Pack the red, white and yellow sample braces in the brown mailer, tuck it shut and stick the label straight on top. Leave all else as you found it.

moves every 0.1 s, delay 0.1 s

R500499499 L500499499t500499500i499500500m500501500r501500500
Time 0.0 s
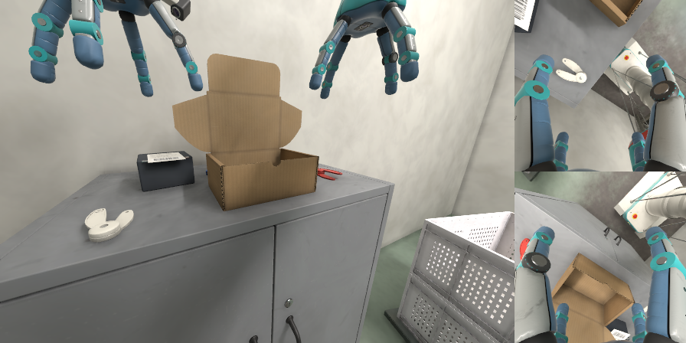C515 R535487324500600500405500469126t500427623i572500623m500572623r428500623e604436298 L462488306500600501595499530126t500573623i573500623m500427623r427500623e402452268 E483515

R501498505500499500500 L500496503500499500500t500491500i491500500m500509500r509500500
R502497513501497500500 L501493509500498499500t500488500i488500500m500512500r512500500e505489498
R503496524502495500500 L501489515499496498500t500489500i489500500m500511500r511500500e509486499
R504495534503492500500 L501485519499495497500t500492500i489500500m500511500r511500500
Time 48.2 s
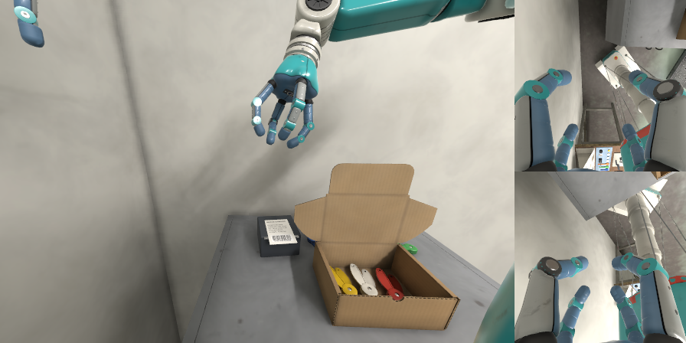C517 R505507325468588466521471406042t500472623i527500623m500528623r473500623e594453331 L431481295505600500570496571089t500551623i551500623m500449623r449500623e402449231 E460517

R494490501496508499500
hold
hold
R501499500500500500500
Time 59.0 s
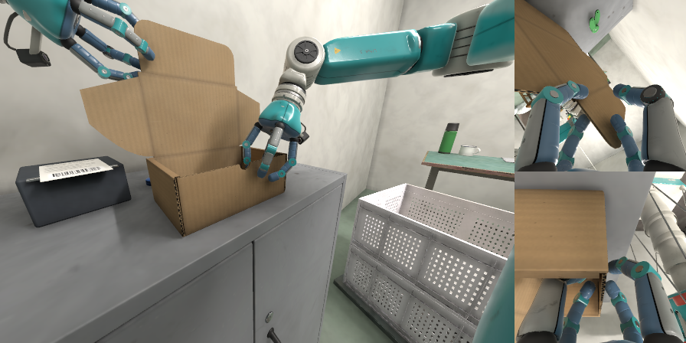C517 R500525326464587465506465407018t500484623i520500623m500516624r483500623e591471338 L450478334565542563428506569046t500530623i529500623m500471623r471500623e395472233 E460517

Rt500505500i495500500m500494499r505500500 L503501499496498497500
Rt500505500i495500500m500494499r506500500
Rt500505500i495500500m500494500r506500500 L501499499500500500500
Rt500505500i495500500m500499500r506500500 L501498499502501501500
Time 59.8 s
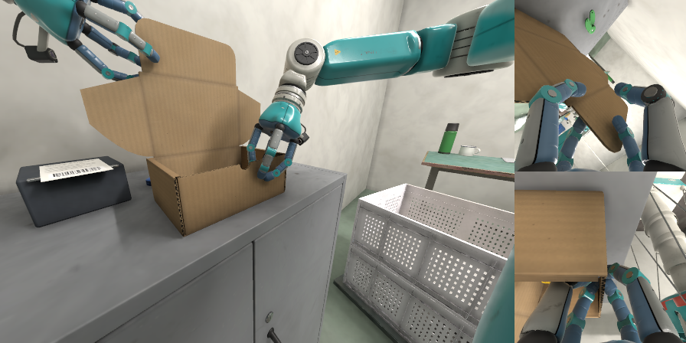C517 R500525326464587465506465407007t500491623i510500624m500511623r491500624e591472338 L451477334565543563434489575050t500531623i531500623m500469623r469500623e396472234 E460517

Rt500528478i466500468m500462466r538500464 L507492499529519528500
Rt500530474i464500463m500461460r540500458 L511494494529519528500
Ri465500464m500462461r539500459 L514497491530519528500r499500500
Rt500528475 L513500490530519529500m500504499
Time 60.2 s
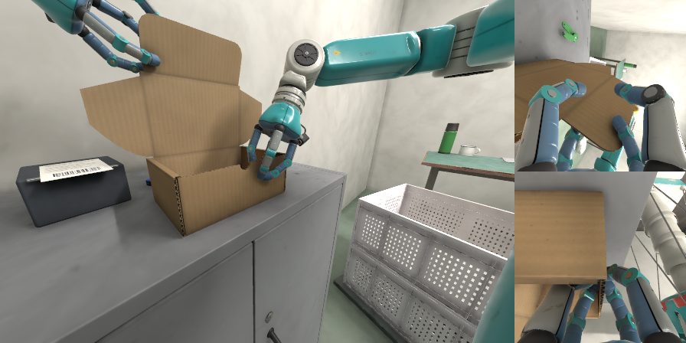C517 R500526326464587465506465407000t500494622i508500622m500508623r493500623e591472338 L455473334565542563472436571054t500531623i531500623m500464624r469500623e397473235 E460517

L512503490530519530500m500507499
L511504490531518531500m500508498
L510506490530515532500m500508498r498500500
L509509491529513533500m500509498
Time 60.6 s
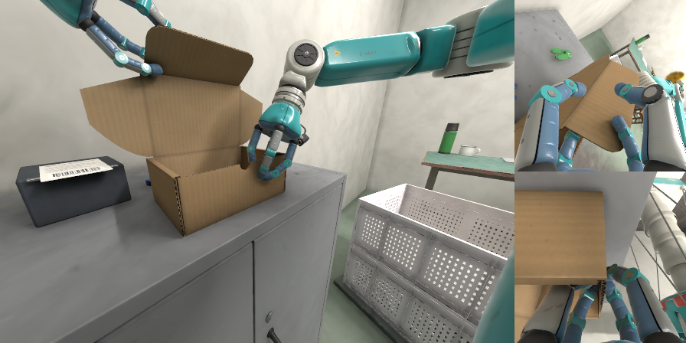C517 R500526326464586465506464407000t500494622i508500622m500508623r493500623e591472338 L460475330563543565524410536054t500532623i531500623m500465624r470500623e396475234 E460517

L508510491528512533500
L508511491528511534500m500507499r497500500
L506511493525511532500m500507499
L505510495521510529500r496500501
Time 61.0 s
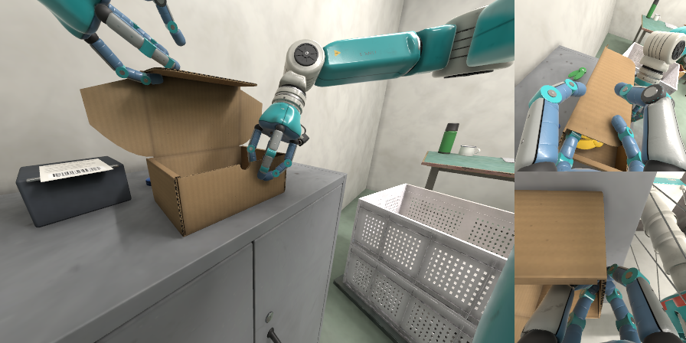C517 R500526326464586465506464407000t500494622i508500622m500508623r493500623e591472338 L464480326553543574569428493050t500532623i531500623m500468623r470500622e393474231 E460517

L502506497512505517500r495500501
L500500499501500502500m500506498
L497495501490494486500r493500502
L495492503482489474500r493500502
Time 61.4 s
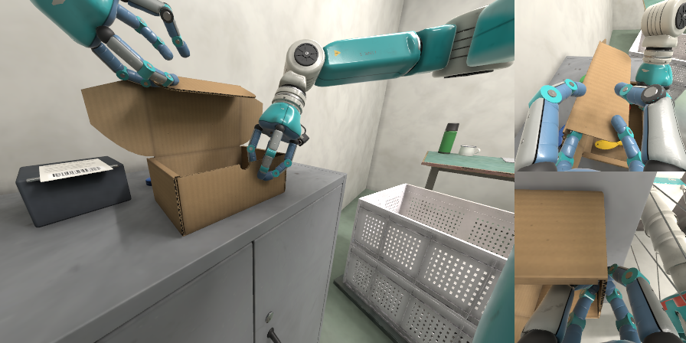C517 R500526326464586465506464407000t500494622i508500622m500508623r493500623e591472338 L464482326549542576579441482049t500532623i531500623m500469623r470500622e393473230 E460517

L493491503478487468500m500504498
L491491503475487466500r495500501
L489493502474486466500m500502499
L489495501474487468500r498500500
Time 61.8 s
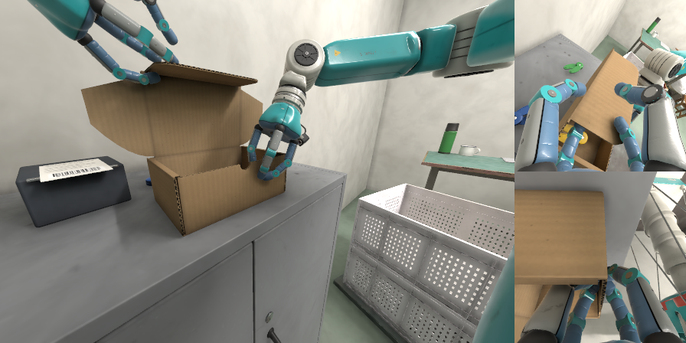C517 R500526326464586465506464407000t500494622i508500622m500508623r493500623e591472338 L460479327556542571541411521047t500532623i531500623m500472622r465500624e393476231 E460517

L490496501477489473500m500500501r501500500
L492497500483491480500m500497501
L496498500491495490500m500496501r502500500
L499499499497499497500r503500500
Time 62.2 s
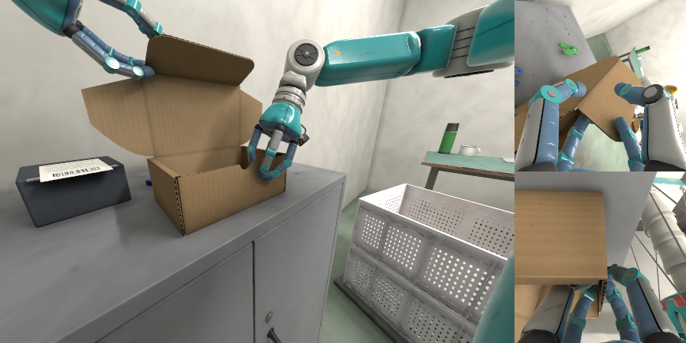C517 R500526326464586465506464407000t500494622i508500622m500508623r493500623e591472338 L456478327561542567502414551047t500532623i531500623m500471623r465500624e393479231 E460517

Lr503500500
Rt499528476i464500464m499462461r539500458 Lr503500499
Rt500522484i470500475m499468474r533500471 L500498499499499500500
Rt500508495i488500493m500487493r513500492 L494499495495498495500
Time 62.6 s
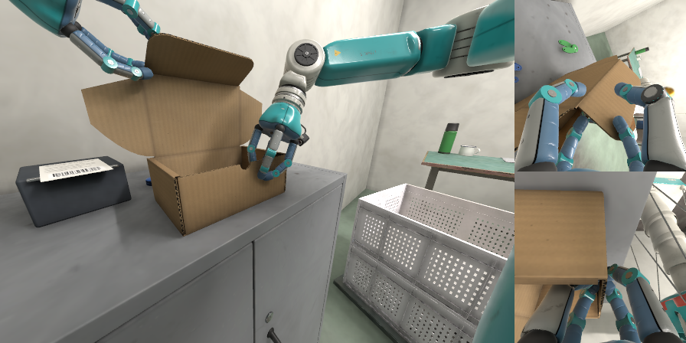C517 R500526326464586465506465407000t500494622i508500622m500508623r493500623e591472338 L456478327561542567501415553050t500532623i531500623m500469623r468500624e393479231 E460517

Rt500499500i501500500m500501500r499500500 L487499490492496491500
Rt500498500i502500500m500502500r498500500 L482499486493497492500
R500498500t500497500i503500500m500503500r497500500 L481498483495498496500
R500492500t500497499i504500499m500504499r496500499 L483498484492497502500
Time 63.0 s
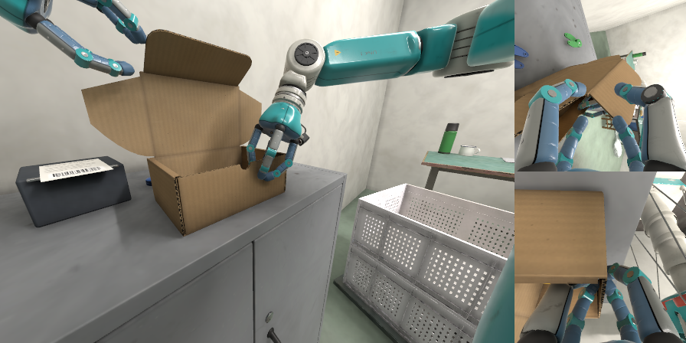C517 R500525326464587465506465407005t500491623i511500622m500510623r491500623e591472338 L450478323563542565491421560050t500532623i531500623m500469623r469500623e390480227 E460517

R500485499t500487499i514500500m500513499r486500499 L485497485486496507500
R501481499t500478500i522500501m500521500r476500499 L487496487480494511500
R501480500i519500501r480500500 L487497489475491515500
R501479501t500489501i510500501m500511501r488500501 L486497490473491518500
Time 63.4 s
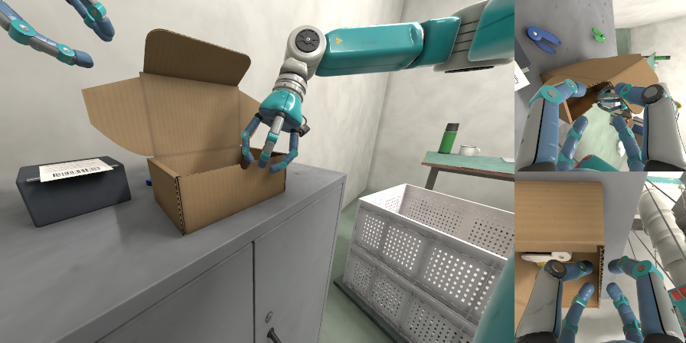C517 R500520326464587465506465407036t500475623i526500623m500524623r476500622e591470338 L443478317552564557493436577050t500532623i531500623m500469623r469500623e387471224 E460517

R502478504 L486496490475492520500
R505475513500500499500 L489497491480494517500
R510471522500501498500m500501500 L493499493485495513500
R514468532500501498500 L498506498492498508500
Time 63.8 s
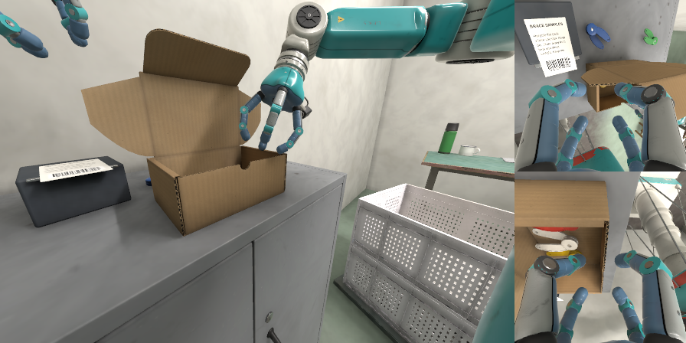C517 R501510330465587465505465407049t500468623i532500623m500531623r468500623e592467337 L437478312527590535496465594050t500532623i531500623m500469623r469500623e396453230 E460517

R517466539501501498500 L502511502
R515466544502502497500 L502508503
R510468546503502497500
R501469547505500498500
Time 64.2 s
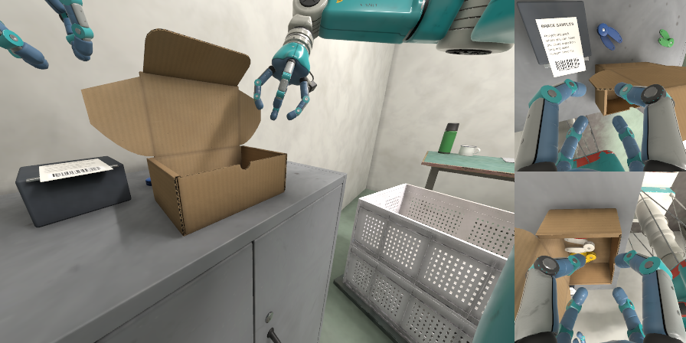C517 R508496348467589468501466406050t500468623i532500623m500532623r468500623e591463337 L437481313522593531497469595050t500532623i531500623m500469623r469500623e399452232 E460517

R492470546507500499500 L501499499
R487472542507500499500
R487476536506500500500
R489482527505500500500
